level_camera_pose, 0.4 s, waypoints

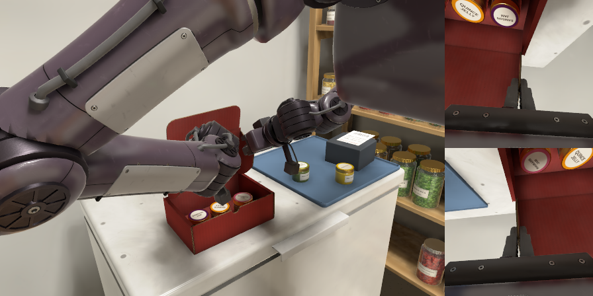R 48 345 779, -43 59 68, -85 -1 -53, 3. L -122 345 664, -47 60 65, -81 1 -59, 3. Base. Camera 1363, -2 40 92, 100 6 0
R512586445457559568415499447003 L469586416453560565419501441003 B500500500

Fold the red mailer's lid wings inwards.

R517598437456560567416499445004 L474598408455560566418501443004
